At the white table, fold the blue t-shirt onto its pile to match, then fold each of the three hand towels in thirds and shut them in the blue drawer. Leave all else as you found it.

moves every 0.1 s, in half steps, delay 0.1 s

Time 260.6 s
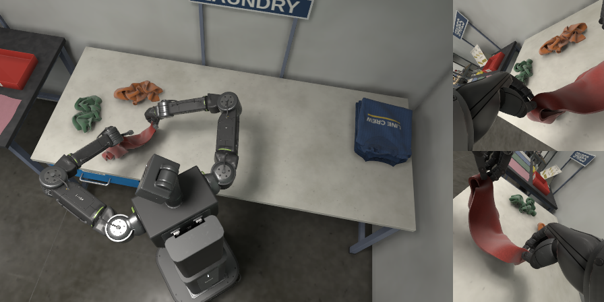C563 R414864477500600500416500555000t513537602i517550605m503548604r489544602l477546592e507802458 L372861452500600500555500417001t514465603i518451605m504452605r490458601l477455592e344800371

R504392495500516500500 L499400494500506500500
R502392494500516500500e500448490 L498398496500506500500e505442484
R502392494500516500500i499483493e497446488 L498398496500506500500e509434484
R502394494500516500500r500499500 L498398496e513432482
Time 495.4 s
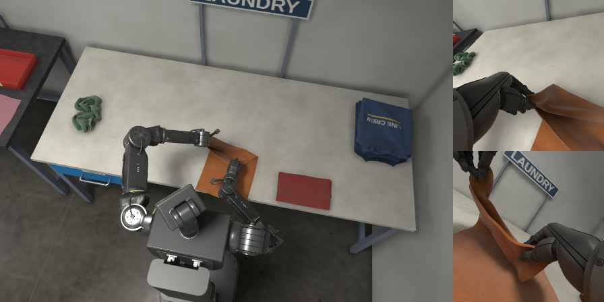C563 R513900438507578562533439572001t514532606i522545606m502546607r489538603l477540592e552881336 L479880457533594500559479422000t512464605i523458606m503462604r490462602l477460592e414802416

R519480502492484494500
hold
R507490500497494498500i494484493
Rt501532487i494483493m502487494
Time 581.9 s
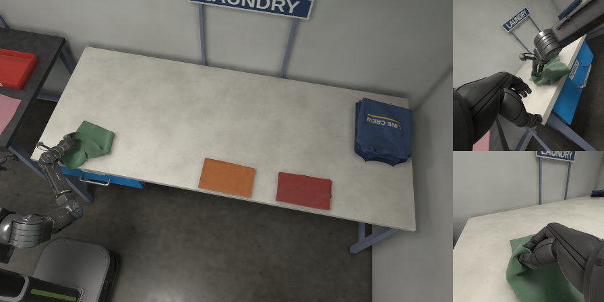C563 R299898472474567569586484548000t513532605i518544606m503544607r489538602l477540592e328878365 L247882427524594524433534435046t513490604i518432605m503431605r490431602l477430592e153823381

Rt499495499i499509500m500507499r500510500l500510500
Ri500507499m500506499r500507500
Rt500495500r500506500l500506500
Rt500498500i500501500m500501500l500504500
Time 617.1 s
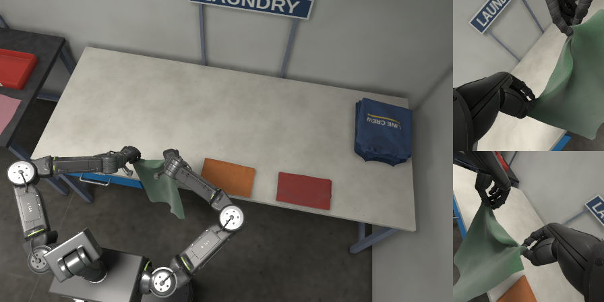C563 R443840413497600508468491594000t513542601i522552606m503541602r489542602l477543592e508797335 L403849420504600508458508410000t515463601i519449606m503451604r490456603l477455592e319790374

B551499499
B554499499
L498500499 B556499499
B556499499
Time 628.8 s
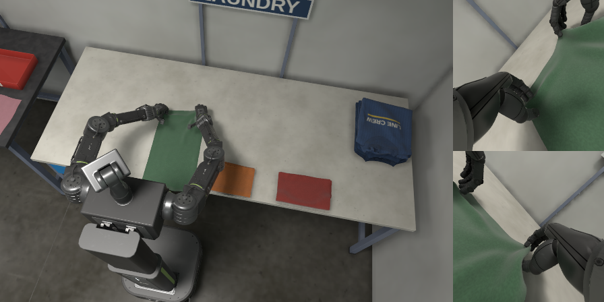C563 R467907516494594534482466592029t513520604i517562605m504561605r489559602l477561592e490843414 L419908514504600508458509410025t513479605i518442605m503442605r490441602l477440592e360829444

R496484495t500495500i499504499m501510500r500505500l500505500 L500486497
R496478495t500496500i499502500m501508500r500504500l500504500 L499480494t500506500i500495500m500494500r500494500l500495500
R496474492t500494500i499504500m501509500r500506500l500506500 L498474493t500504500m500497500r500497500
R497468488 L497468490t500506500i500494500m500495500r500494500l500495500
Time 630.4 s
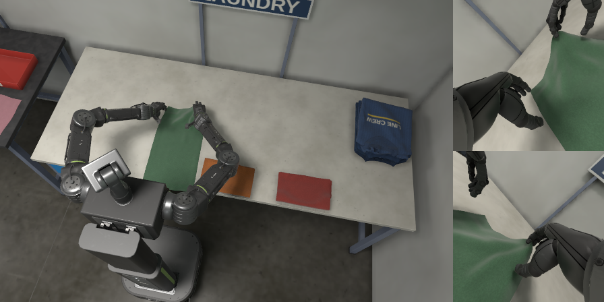C563 R465893509494594534482466592051t513510605i517571605m503575605r489572603l478571593e504839407 L418894507504600508458509410055t512494605i518427605m503427605r489426602l476425592e349818445

Rl499503499
Ri500502500m501497500
R500500500
Ri500503499
Rm500497500
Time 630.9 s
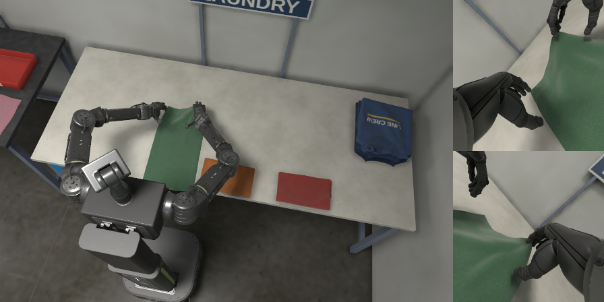C563 R465893509494594534482466592054t512506604i518572606m503573605r489573603l477573592e504839407 L418894507504600508458509410055t512495605i518427605m503427605r489426602l476425592e349818445

hold
R498498496
Ri499502500
R502502497t500499500i499503500m501500499l500503499
R508512499
R514522501m501501499r500501500l500503499
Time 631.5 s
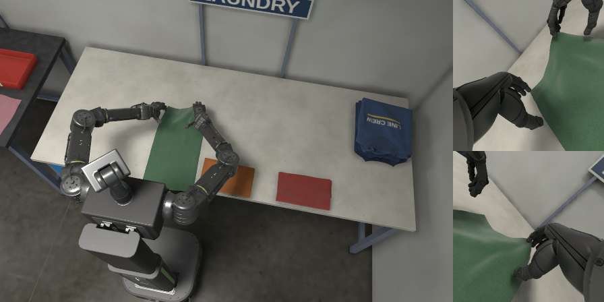C563 R465894509494594534482466592056t512505604i518575605m503573605r489573603l478573592e504840407 L418894507504600508458509410055t512494605i518427605m503427605r489426602l476425592e349818445

R516528502t500499500m501501500
R518530503t500498500i499502500m501502500r500502500l499503499
R518530503i499502501
R518532503m501502500l499503499
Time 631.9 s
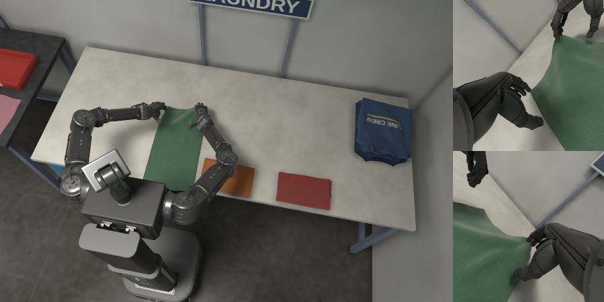C563 R468898510493594534482466592059t512504604i518577605m503574605r489575603l477575592e503841408 L418894507504600508458509410055t512494605i518427605m503427605r489426602l476425592e349818445

R518532503
R516528502i499499500
Rm500501501
hold
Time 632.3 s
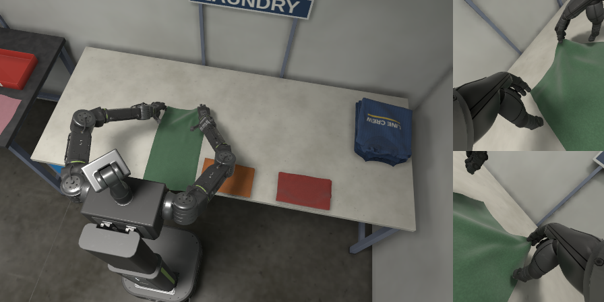C563 R471903511493594533482466592061t512503604i518578606m504576605r489575603l477576591e501842408 L418894507504600508458509410055t512494605i518427605m503427605r489426602l476425592e349818445

Ri499498500
hold
Rm501500500
Ri499498499
Ri500499500m500499499
Rt500497500i499503500m500493499r500497499
Rt500493500i497508500m500476488r501482494l501489502
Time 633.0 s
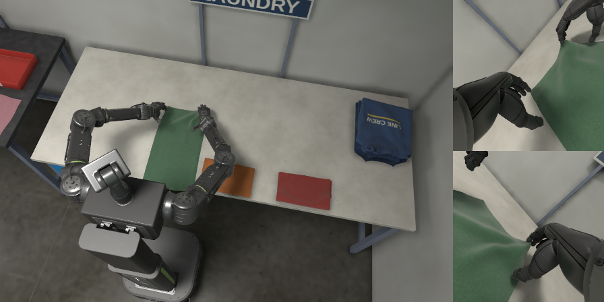C563 R471904511494594534482466592060t512503604i518576605m503575605r489575603l477576591e500843409 L418894507504600508458509410055t512495605i518427605m503427605r489426602l476425592e349818445

Rt501489499i496511499m502464469r502464478l504468495
Rt500489499i496509498m502472463r502464460l506457474
Rt500493499m502487475r503481464l503471459
Ri499502499r501494480l501492466
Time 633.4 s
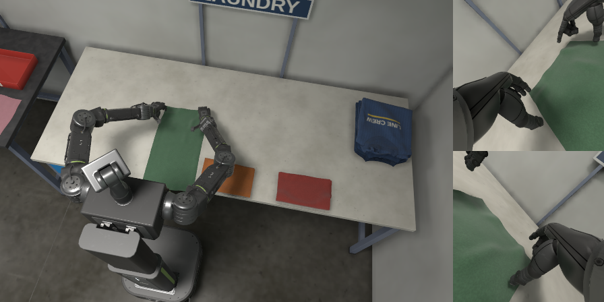C563 R471904511494594534482466592058t513492604i514587604m505540576r491539579l481540585e500843409 L418894507504600508458509410055t512495605i518427605m503427605r489426602l476425592e349818445

Rm500499495r500499495l500501486
Rm500500496r500500495l501501495
Rl500501498
Rr500500497l500501498
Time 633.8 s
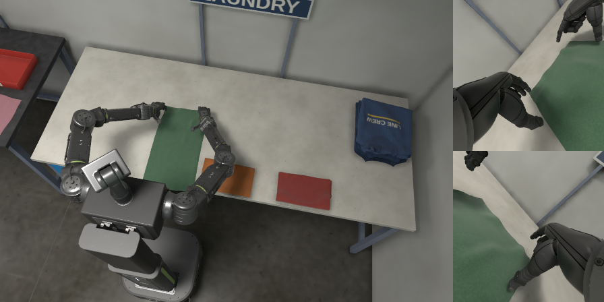C563 R471904511494594534482466592061t512490603i513589604m505537564r492534558l482532552e500843409 L418894507504600508458509410055t512494605i518427605m503427605r489426602l476425592e349818445

hold
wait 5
R494478481502498501500t500501500i500497501 L492496477505510496500t500501500i500499500m500499500r500499500l500499500
R490458467504496501500t500503501 L486492455510522493500t500503500i500497500m500497500r500497500l500497499
R485440454506494502500t500503501 L482488434516530489500t500505500i500495500m500495500r500495500l500496498
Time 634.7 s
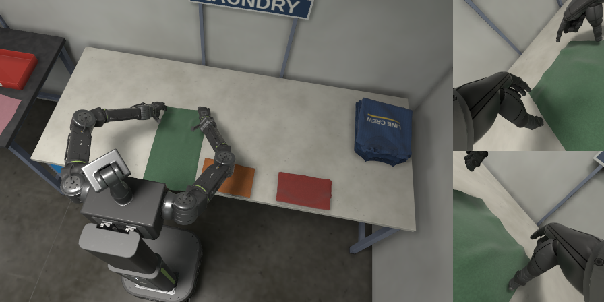C563 R471903511493594534482466592060t512490603i513588604m505537563r492534555l482533550e501843408 L418894506504600509457510410055t512495605i518427605m503426605r489426602l476425592e349818445

R483436445507494500500i500499501 L481486426517532488500t500503500i500497500m500498500r500498500l500498499
R478454426509494502500 L479492422518526486500t500503500i500497500m500497500r500497500l500497499
R474474408510496503500t500501500e553526429 L479496422518518486500t500503500i500497500m500497500r500497500l500496498
R470488393512496504500 L477502420519510484500
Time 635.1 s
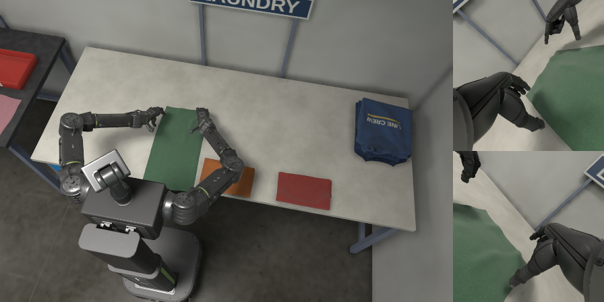C563 R468894503492593537479462590056t513493604i513586605m505537563r492534555l482533550e510843401 L415892496512598517445520419064t512499605i518423605m503423605r489422603l477424591e335821441

R471494386512496504500t500502501i500498501 L478500419519506484500t501502500i500498500m500498500r500498500l500497499e429550457
R470496383512496504500t500501500i500499500 L478502419519506484500e435552454
R469498382512496504500 L478500419520506483500t500502500i500498500m500498500r500498500l499496498e440548453
R469498382512496504500 L477502420520506483500t500501500
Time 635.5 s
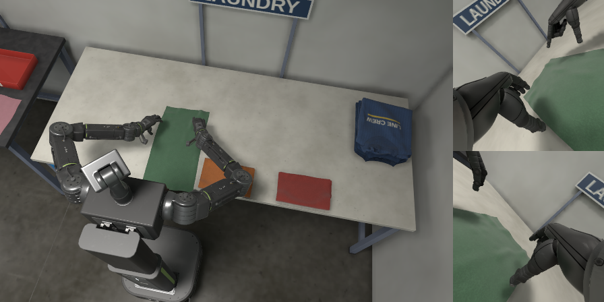C563 R464893486490590543478456587054t513494605i513583606m505537563r492534555l482533550e518849387 L412892484520594526443533425070t513502605i518420605m503420605r489419603l477420590e323829434

R467500383512498504500i500502499 L477502420519502484500t500501500
R469502384510506503500t500502501i500499500m500500499 L478504416518492486500
R469504387510516503500t500509502i500492501m500500497r500500498l500500498 L479504414516482489500t500501500i500499500r500499500l500497499
R470504390510524503500t500502500i500502499m500500499r500501500l501500500e489546422 L480504410514472491500e486550462
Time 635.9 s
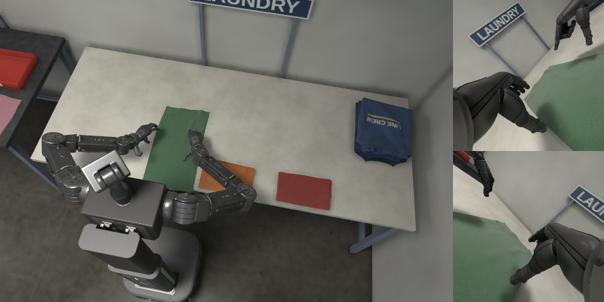C563 R459892468488587548479450584050t513495605i513580607m505537563r492534555l482533550e522855373 L409892472528589536445546430073t513503605i518418605m503418605r489418603l477420590e315836426

R471504391512528501500t500508501i500498500m500500499r500500499l500500499e481546426 L480504410513468492500t500501500m500499500l499497498e497550468
R471504391512530501500t500496499i500509498m500500501r500500501l500500501e477544428 L480504410513466492500e503552470
R473504395512528501500t500507501i500497500m500500499r500500499l500500499e473542432 L481504416512468491500e506560465
R480504423509522502500t500494499i500510498m500500501r500500501l500500501 L485502436508476493500l500498499e506548472
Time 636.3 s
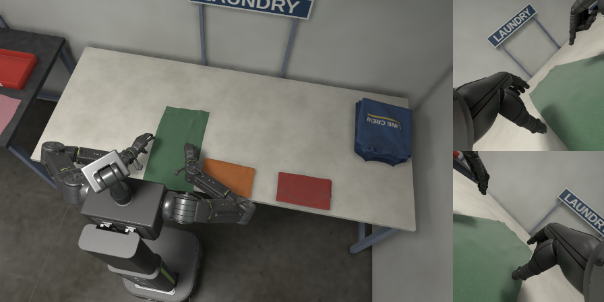C563 R455893451494584554490445583041t513501606i513574608m505537561r492534555l482533549e520862361 L406893458525585547459553426075t513504605i518417605m503417605r489417603l477419589e313844420

R488502456504512501500t500502500i500504499 L490502463505486496500e504532481
Rt500510500i500494500m500500499r500500498l500500499 L496500485
Rt501523500i501479501m500500497l501500498
Rt500492498i500508498m500500501r500500501l501500500
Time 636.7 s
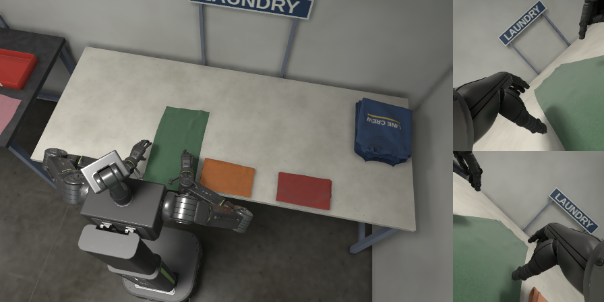C563 R453893441499582558498442582040t513504606i513575607m505537561r492534555l482533550e517866355 L404893451523582553468557425075t513505605i518417605m503417605r489417603l477419589e313850417

Rt500484498r500500502
hold
Rl500500501
L500502500
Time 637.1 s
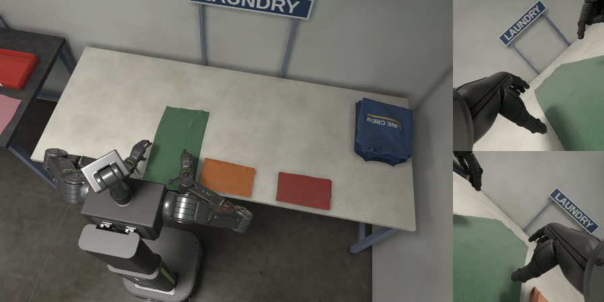C563 R453893441499582558498442582049t513498605i513582606m505537562r492534555l483533550e517866355 L404893451523582553468557425075t513505605i518417605m503417605r489417603l477419589e313850417

hold
hold
hold
hold
Rm500500501
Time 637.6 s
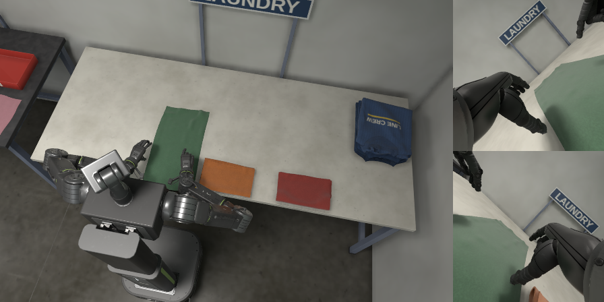C563 R453893441499582558498442582052t513496604i513583605m505537562r492534555l482533550e517866355 L404894451523582553468557425075t513505605i518417605m503417605r489417603l477419589e313850417

Rt500499500i501502500m499501510r500500503l500500501
Rt500496499i503504499m499510527r499501521l501498512
Rt500495499i504504499m498535538r497522542l499508531
Rt500495499i503504499m499545531r498548541l494535538
Rm499537514r499549523l493552523
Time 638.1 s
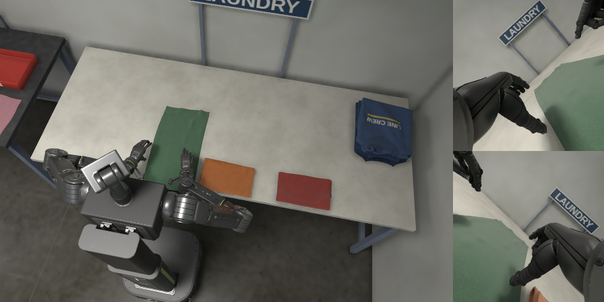C563 R453893441499582558498442582069t513491604i516587604m504557599r490543590l482534575e517866355 L404894451523582553468557425075t513505605i518417605m503417605r489417603l477419589e313850417

Ri501501500m500522502r500529506l496542504
Rm500511499r500513499l499522494
Rr500508499l500508496
hold
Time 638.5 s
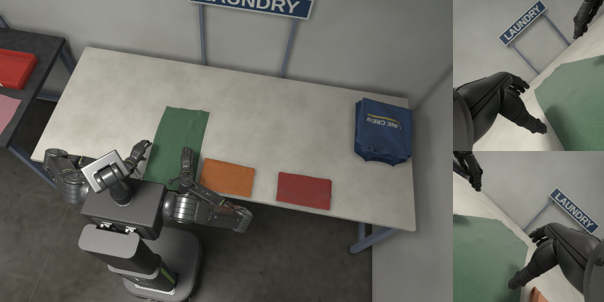C563 R453893441499582558498442582081t513489603i518590604m503588606r489584604l477582589e517866355 L404894451523582553468557425075t513505605i518417605m503417605r489417603l477419589e313850417

Rr500503499l500505498 B493499500
B480498500
B465497500
B453496500
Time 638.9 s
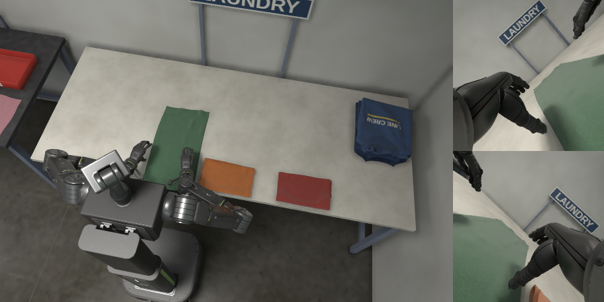C563 R453894439499582557498443582081t513489603i518589604m503590605r489590602l477587586e517866351 L404894449523582552468557424075t513505605i518417605m503417605r489417603l477419589e313850413

B444494500
B440494500
B441494500
B446495500
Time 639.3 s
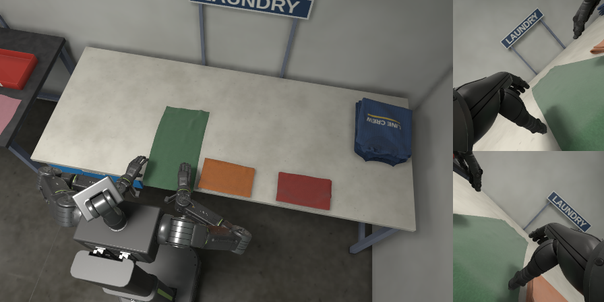C563 R451893415499582558498442582081t513489603i518589604m503590605r489590602l477588585e515866329 L401893425523582553468557425075t513505605i518417605m503417605r489417603l477419589e311850391

B456495500
B470497500
B485499500
hold
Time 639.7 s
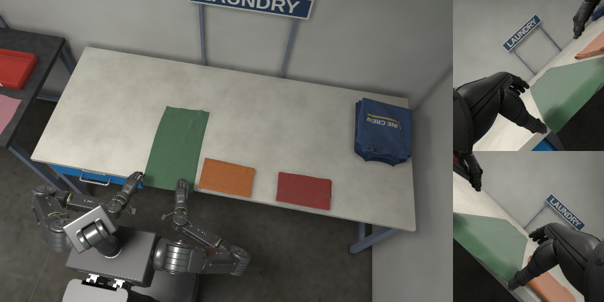C563 R449893396499581558498442581081t513489603i518589604m503590605r489590602l477588585e513866311 L400893406523582553468558425075t513505605i518417605m503417605r489417603l477419589e309850373

hold
hold
hold
hold
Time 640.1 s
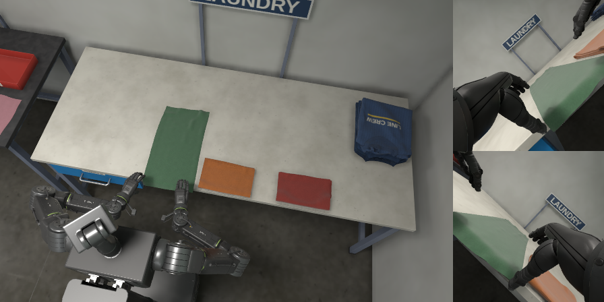C563 R449894397499582557498443582081t513489603i518589604m503590605r489590602l477588585e513866310 L400894407523582552468557424075t513505605i518417605m503417605r489417603l477419589e309850372

R504516501503500500500t500504501i500496501m500495500r500495500l500497502 L502516497504500498500e504516491
R508536509507502500500t500505501i500495501 L505536504507498498500e508534479
R512552514510502500500t500505501i500495501m500495500r500495500 L507552508510498497500e513548470
R515556514510504500500t500510501i500496501m500499500l500497501 L507554508511496496500e515552464
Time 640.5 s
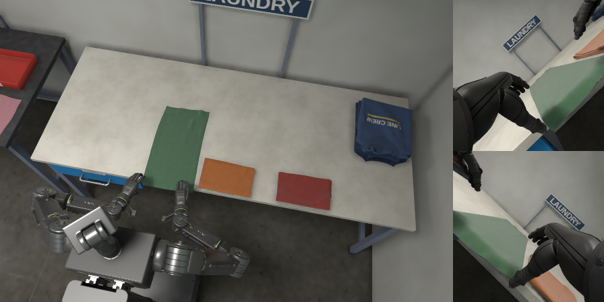C563 R449895397499581559498441581081t513493604i518585605m503586605r489586602l477586587e513867309 L400896406523581554468559425075t513505605i518417605m503417605r489417603l477419589e310852371

R515556514510504500500t500501500i500499500m500498500l500498501 L506556505511496496500
R515556514510504500500 L506556505511496496500
R515558514512502501500 L506558505511496496500
R515556514510502500500 L508556506511496496500
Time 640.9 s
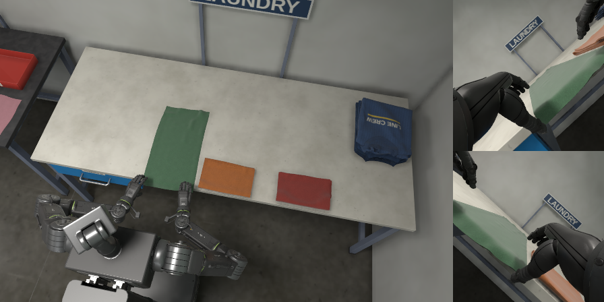C563 R452904400500578563500437578074t513497605i518583606m503583605r490584602l477583588e510869308 L401904408523577559471563428075t513505605i518417605m503417605r489417603l477419589e312860366

R512548511508502499500 L506546505
R505536506 L503536502
R502526504 L500526503
R500522503 L500524503
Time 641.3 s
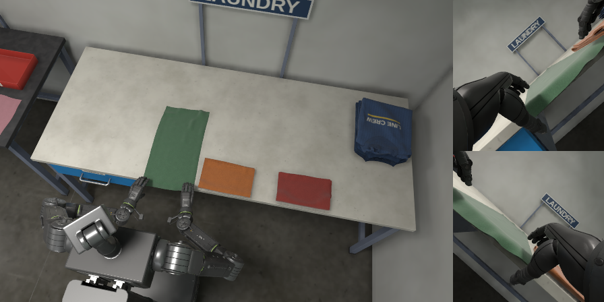C563 R454912402501574567501433574075t513495604i518583605m503583605r490584602l477583588e506872307 L402912409524574563474567431075t513505605i518417605m503417605r489417603l477419589e316865364

R500522503 L500522503
R502522501 L502522501
R502522501 L500522503
R500522500 L499520502
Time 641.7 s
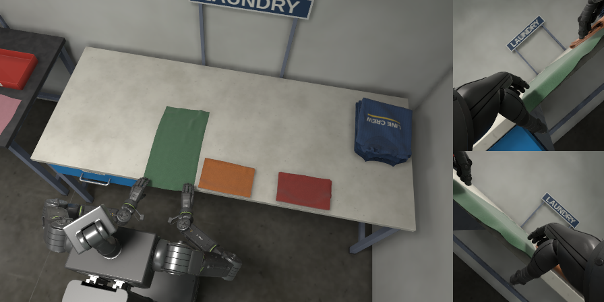C563 R454916403501574567501433574075t513495604i518583605m503583605r490584602l477583588e505873307 L402916410524574563474567431075t513505605i518417605m503417605r489417603l477419589e318866363

R500516500 L499514502
L500508500
hold
hold
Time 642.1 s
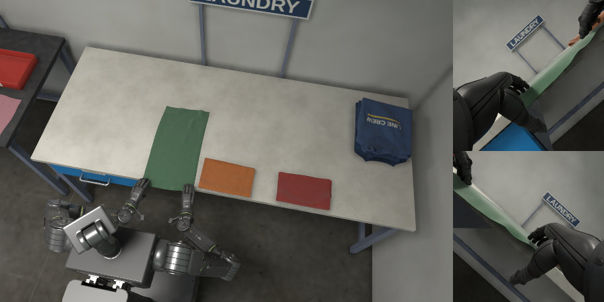C563 R454919403501574567501433574076t513495604i518583605m503583605r490584602l477583588e503874307 L402919410524574563474567431075t513505605i518417605m503417605r489417603l477419589e319867363

Lm501500500
hold
Ri500499500 Li499501500
R500500500
R500502503
hold
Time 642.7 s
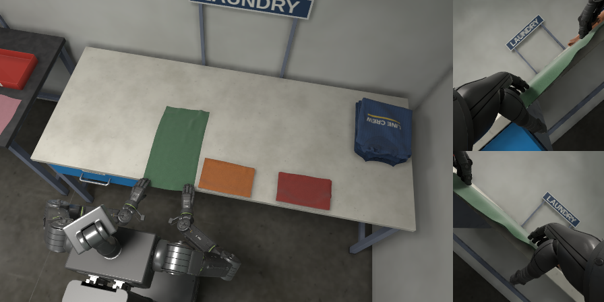C563 R454919403501574567501433574076t513495604i518584605m503583605r490584602l477583588e503874307 L402919410524574563474567431075t513505605i517417605m504416605r489417603l477418589e319867363

Rm500499501
R500500500
hold
Ri500498501 Lm500501500
hold
R500502500504500501500t500501500m500498500r500499500 L500500500504500498500t500499500i500501500
R500504500513500500500e495504504 L500502503512500494500m500501500e510504503
